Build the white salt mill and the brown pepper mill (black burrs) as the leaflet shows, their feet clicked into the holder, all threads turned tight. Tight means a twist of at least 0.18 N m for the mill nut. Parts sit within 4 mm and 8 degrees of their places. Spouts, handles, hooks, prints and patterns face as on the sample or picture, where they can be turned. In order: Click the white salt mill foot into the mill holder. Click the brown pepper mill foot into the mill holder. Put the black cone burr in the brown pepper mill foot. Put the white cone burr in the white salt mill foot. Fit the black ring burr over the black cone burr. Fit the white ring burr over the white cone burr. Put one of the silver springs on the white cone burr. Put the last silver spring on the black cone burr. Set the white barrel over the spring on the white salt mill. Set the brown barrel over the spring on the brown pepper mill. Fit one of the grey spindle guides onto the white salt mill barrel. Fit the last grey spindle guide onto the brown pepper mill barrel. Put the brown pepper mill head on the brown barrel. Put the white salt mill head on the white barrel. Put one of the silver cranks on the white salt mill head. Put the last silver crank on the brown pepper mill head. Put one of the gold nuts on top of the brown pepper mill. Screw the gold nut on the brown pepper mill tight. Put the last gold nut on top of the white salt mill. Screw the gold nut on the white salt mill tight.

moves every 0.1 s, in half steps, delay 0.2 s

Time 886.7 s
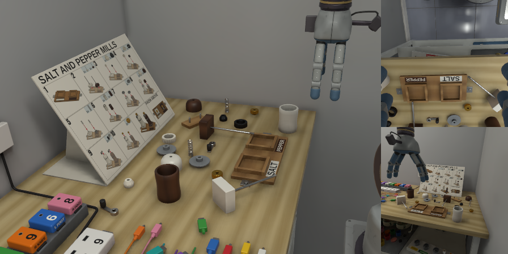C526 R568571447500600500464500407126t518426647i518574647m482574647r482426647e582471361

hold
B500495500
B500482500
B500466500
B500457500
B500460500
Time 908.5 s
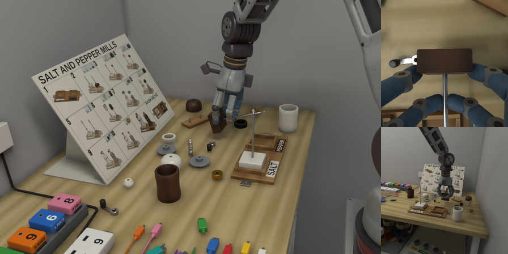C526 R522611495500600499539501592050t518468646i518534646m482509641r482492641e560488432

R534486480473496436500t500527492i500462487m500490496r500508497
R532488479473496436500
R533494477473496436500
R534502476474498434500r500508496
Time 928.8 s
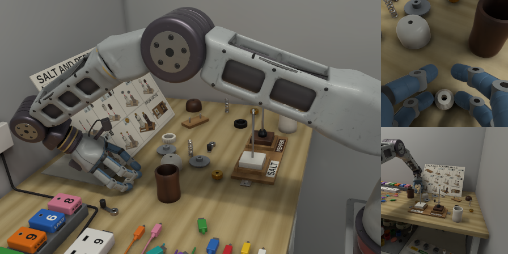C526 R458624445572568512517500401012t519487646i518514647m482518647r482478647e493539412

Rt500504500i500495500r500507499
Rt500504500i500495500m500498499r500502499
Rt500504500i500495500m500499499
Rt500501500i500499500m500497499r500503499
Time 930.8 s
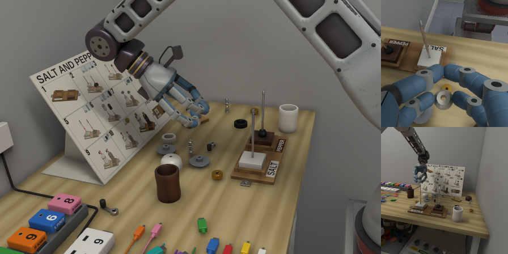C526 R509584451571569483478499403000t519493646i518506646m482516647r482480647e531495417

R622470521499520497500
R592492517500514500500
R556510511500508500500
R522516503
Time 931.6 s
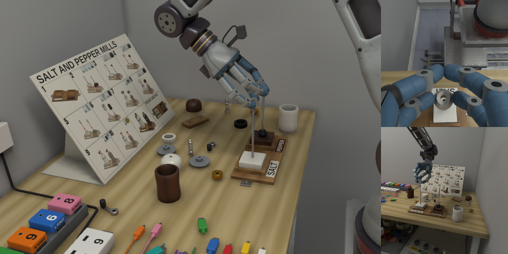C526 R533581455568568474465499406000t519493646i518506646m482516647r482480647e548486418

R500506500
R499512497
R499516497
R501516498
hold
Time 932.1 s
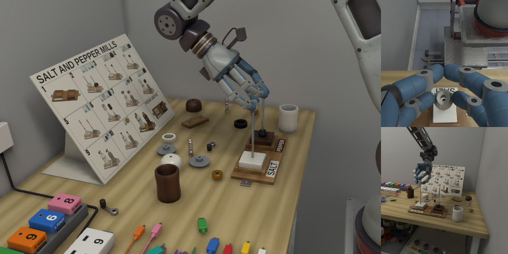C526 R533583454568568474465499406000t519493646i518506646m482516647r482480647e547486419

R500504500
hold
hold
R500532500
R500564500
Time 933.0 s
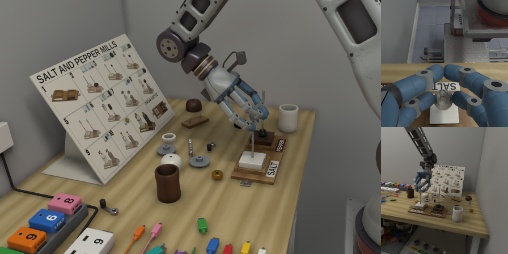C526 R533602454569568474465499406000t519493646i518506646m482516647r482480647e541492425

R500568500
R500542500
R500518500t500497500i500502500m500497499r500504499
R500506500t500488501i500512501m500504500r500499500
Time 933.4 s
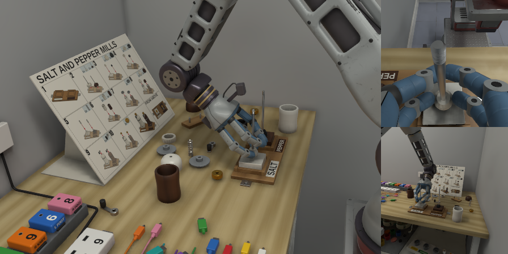C526 R533615454569568474465499406000t519493646i518506646m482516647r482480647e535499430

Rt500483501i500518501m500508500r500495500
Rt500485501i500517501m500508500
Rm500507499r500495500
Rm500503500
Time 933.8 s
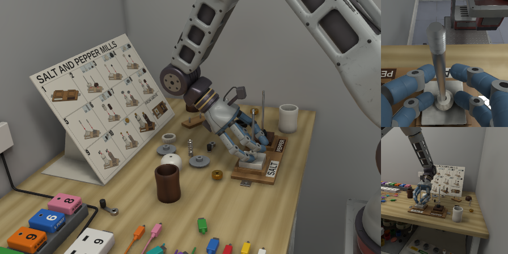C526 R533615454568568474465499406027t519478647i518520647m482522647r482477647e535499430

Rr500499500
hold
hold
R480492508
R459484515
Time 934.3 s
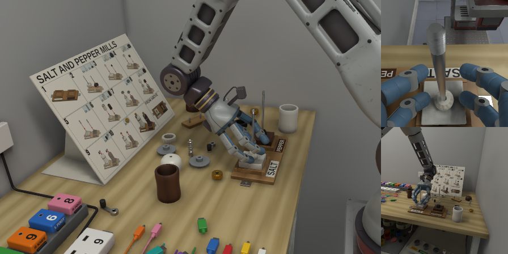C526 R533615454568568474465499406035t519475647i518525647m482525647r482475647e535499430

R447478520
R451476519t500499500i500501500m500501500r500499500
R460470524500498500500t500496500i500504500m500504500r500496500
R471466535500494500500t500494500i500506500m500506500r500494500
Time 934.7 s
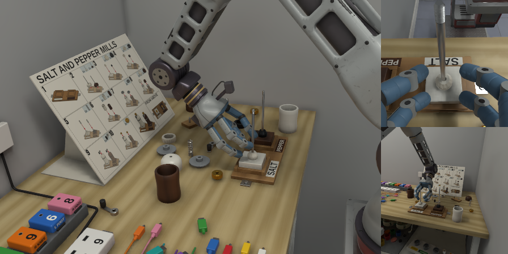C526 R524611458568568474465499406035t519475647i518525647m482525647r482475647e532501431

R488466566500484500500
R502472598500476500500
R517484624500470500500
R528498634500466500500
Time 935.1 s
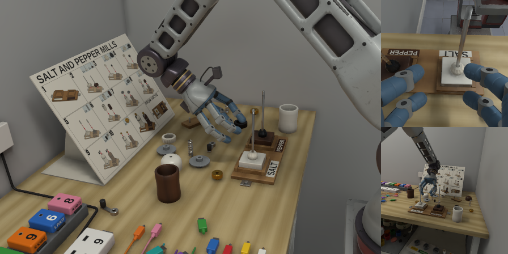C526 R520604471570568480475499403046t519469647i518531647m482531647r482469647e532503433

R533514638501462498500
R536526635503462499500
R536540631502464501500
R536550618502468501500
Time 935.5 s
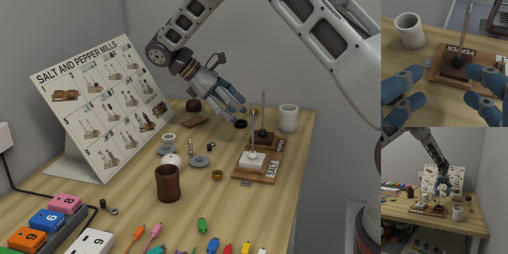C526 R527606498573568498498498400047t519469647i518531647m482531647r482469647e533509442

R524554584500476500500
R515548548501484498500
R506530519
R502512505502496501500
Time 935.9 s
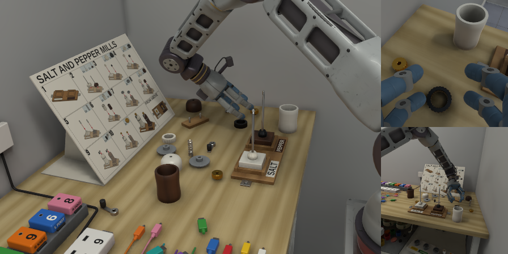C526 R532616517573568510515498401047t519469647i518531647m482531647r482469647e534517451

R500500500
hold
R498504499
R500516500
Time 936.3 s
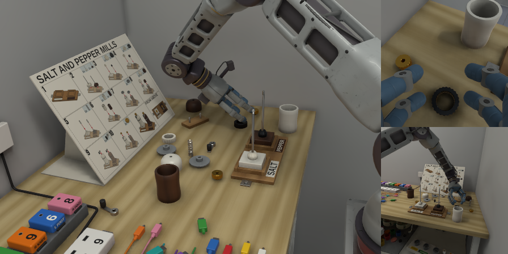C526 R532617517572568511517499401047t519469647i518531647m482531647r482469647e534517451

R502530501
R503532499
R501526498t500503500i500497500m500497500r500502500
R500516500t500506500i500494500m500494500r500505500
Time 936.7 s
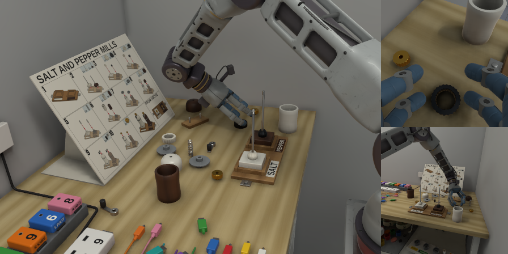C526 R533622517572568511517499401047t519469647i518531647m482531647r482469647e533520452

R500508500t500509500i500491500m500491500r500509500
Rt500511500i500489500m500489500r500511500
Rt500506500i500494500m500494500r500511500
R500504500t500505499i500494499m500499499r500500499
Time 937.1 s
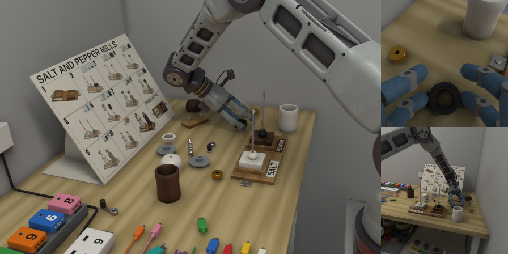C526 R532624517572568512517499401027t519479647i518522647m482525648r482473647e533521453

Rt500503498i500495498m500491497r500508497
Rt500509496i500487495m500482494r500516494
Rt500514494i500480491m500473490r500525491
Rt500513494i500481491m500472489r500527490
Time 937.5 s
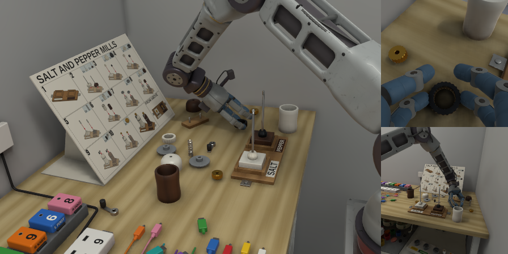C526 R533624517572568512517499401016t519484645i518516645m482525647r482474646e532521453

Rt500508496i500488494
Rt500501500i500497500m500477492r500523493
Rt500494502i500507503m500487496r500512497
Rt500490504i500513505m500494499r500506499
Rt500492503i500512504
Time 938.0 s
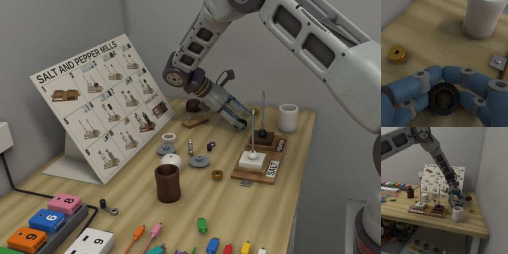C526 R532624517572568512517499401000t519491642i518505641m482524647r482475646e532521453

Rt500501500i500499500m500484495r500515496
Rt500511496i500486494m500475491r500524492
R500502500t500513495i500482492m500472489r500527490
R500488500
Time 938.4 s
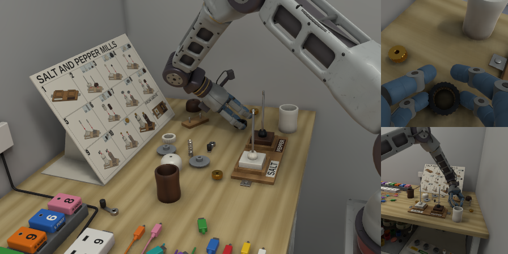C526 R532624517572568512517499401006t519488644i518510643m482524647r482474646e532521453

R501468498500502500500t500503499i500495498m500475491r500525492
R503430491500508500500t500496501i500505502m500486495r500515496
R507400479500514500500t500490503i500513505m500494499r500506499
R511378468500518500500
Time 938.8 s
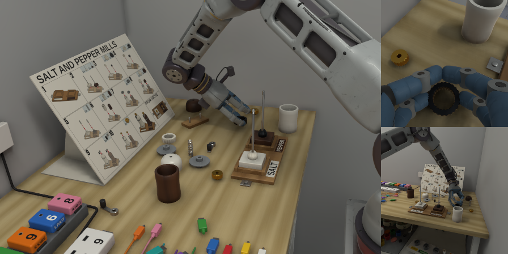C526 R533617517573568510514499401000t519491643i518505641m482523647r482474646e534517451

R514374458500522500500t500498501i500503501m500487497r500513497
R517372451500526500500t500508497i500489495m500478492r500522493
R519376445498530499500t500513495i500482492m500472489r500527490
R521380438498530499500m500473489r500527490
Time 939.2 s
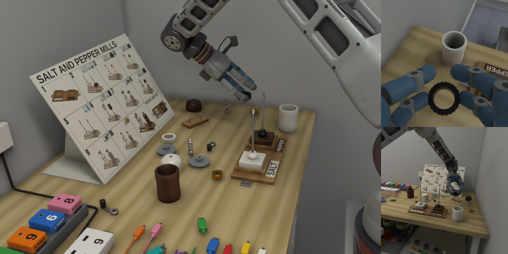C526 R535592508573569500500500400010t519486644i518512643m482524647r482474647e541504443

R523386432499530497500t500505498i500493497
R525406428501526498500t500499500i500501500m500481493r500520493
R522436429500522500500t500493503i500510505m500491498r500509498
R521480439498518499500t500491504i500513505m500494499r500506499
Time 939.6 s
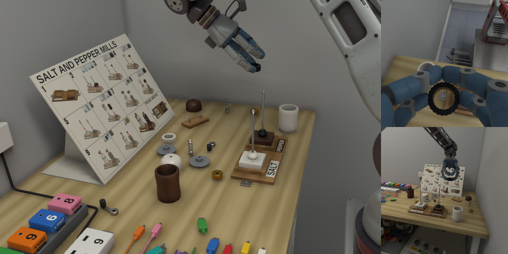C526 R540569494572568485480499402000t519492642i518504640m482523647r482474647e549493433

R516524455498514499500t500494503i500509504m500492498r500508498
R510572472498514499500t500504499i500495498m500482494r500518495
R506602483500514500500t500512494i500483492m500473489r500527490
R503610492500512500500t500512494i500483492m500473489r500528490
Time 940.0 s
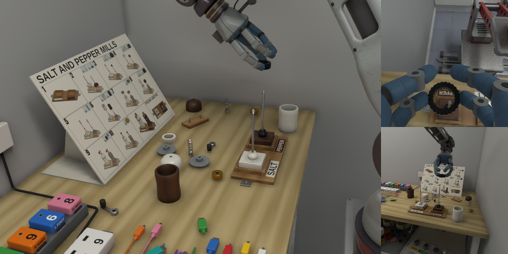C526 R543572484570568477470499405013t519485645i518514645m482524647r482474647e551490430

R501598496t500506497i500491495m500475490r500526490
R498586499t500499501i500501501m500482494r500519494
R498584499t500491503i500512504m500492498r500508498
R500576500t500490504i500513505m500494499r500506499
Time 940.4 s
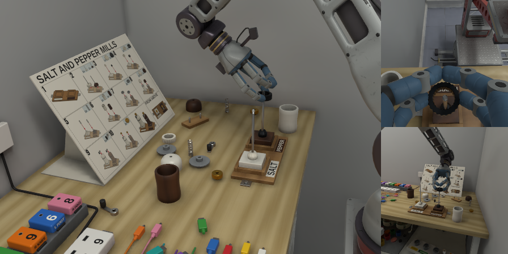C526 R543595483569568474465499406000t519491643i518505641m482523647r482474647e547496437

R500568500t500494502i500509503m500492498r500508498
R500550500t500504499i500495499m500483495r500517495
R500534500t500513495i500483493m500474490r500526491
R500516500t500513495i500482492m500473489r500527490
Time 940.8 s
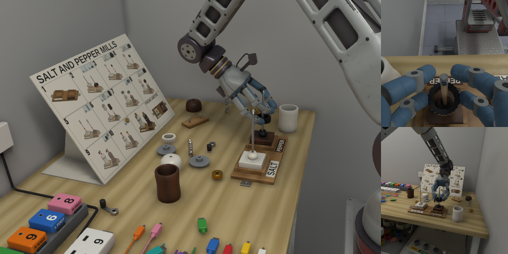C526 R543607483568568474465499406014t519484645i518514645m482524647r482474647e543502442

Rt500508496i500489494
Rt500502499i500497499m500477492r500523492
Rt500494502i500507503m500487496r500513496
R500500500t500490504i500513505m500494499r500506499
R498512499t500491503
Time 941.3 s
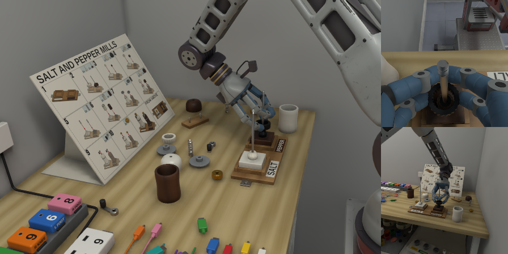C526 R543609483568568474465499406000t519492642i518504641m482523647r482474647e543503443

R499526497t500499501i500503501m500489497r500512497
R499532497t500508497i500489496m500480493r500521493
R500526500t500514494i500481491m500473489r500528489
R500516500
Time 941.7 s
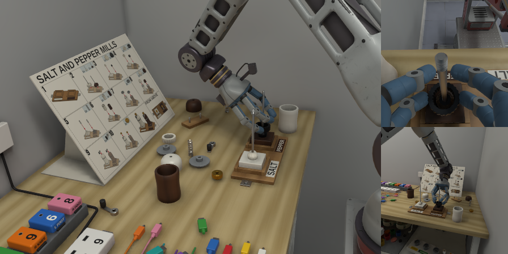C526 R543612482568568474465499406014t519484645i518514645m482524647r482473647e541505444

Rt500504498i500494497m500475490r500525491
Rt500498501i500502501m500482494r500518495
Rt500491503i500512504m500493498r500507498
Rt500491503i500512505m500494499r500506499
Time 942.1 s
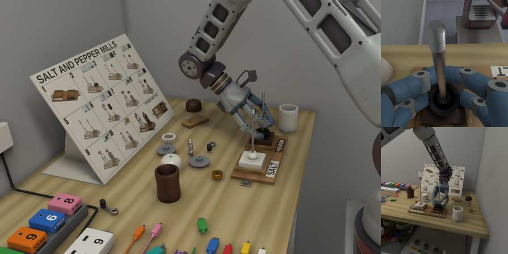C526 R543615482568568474465499406000t519492642i518504641m482523647r482474646e541506445

Rt500490503i500513504m500496499r500504499
Rt500488502i500514503m500502500r500499500
Rt500485502i500517502m500507500r500494500
Rt500487501i500515501m500508500r500494500
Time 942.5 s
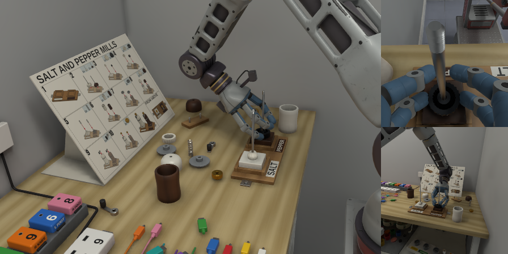C526 R543615482568568474465499406019t519482646i518517645m482525647r482473647e541506445

Rt500492500m500507499r500494500
Rr500497500
Rr500499500
hold
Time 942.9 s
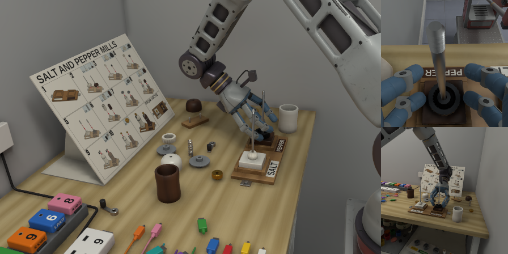C526 R543615482568568474465499406049t519467647i518532647m482532647r482467647e541506445

hold
R480492508
R459484515
R449480519
R451476519500498500500
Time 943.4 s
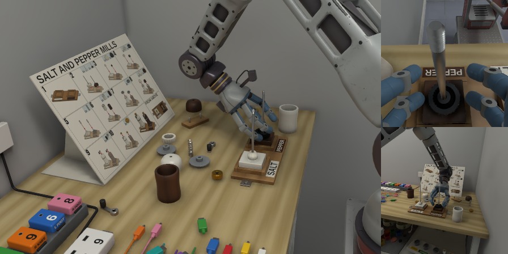C526 R541614483568568474465499406051t519467647i518533647m482533646r482467647e539507445

R449470519500490500500
R444466517500478500500t500502500i500498500m500499501r500502500
R428466518500460500500t500503499i500496499m500497500r500504499
R411470520500442500500t500507499i500490498m500490499r500510498
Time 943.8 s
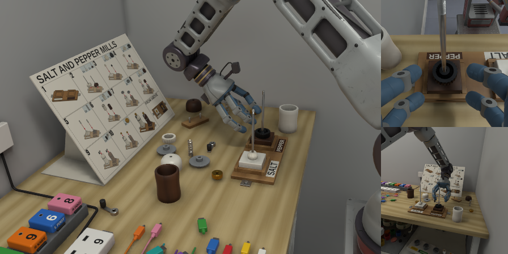C526 R530609487569568477469499405051t519467647i518533647m482533646r482467647e535509444

R404482520500432500500t500501500i500499500m500499500r500501500
R407494519500430500500t500499501i500502501r500498501
R411504520500430500500
R411510518500430500500t500498500
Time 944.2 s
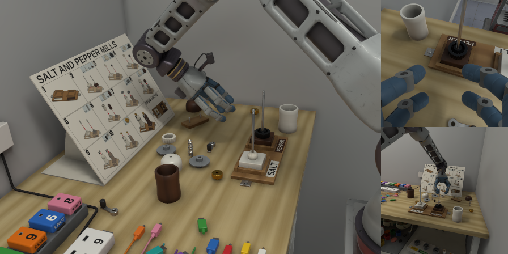C526 R511604493572568510515499401043t519470646i518529646m482530646r482471646e526509435

R414516517502430501500r500499500
R412522516502430501500
R410534516500430500500
R414546517500434500500
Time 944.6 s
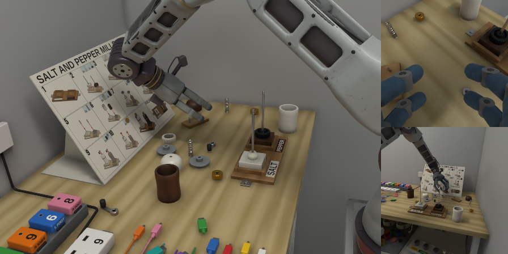C526 R495606497562568539555499416047t519468647i518531647m482531647r482469647e520510428

R437550512499448502500
R464546507499466502500
R484530503499482502500
hold
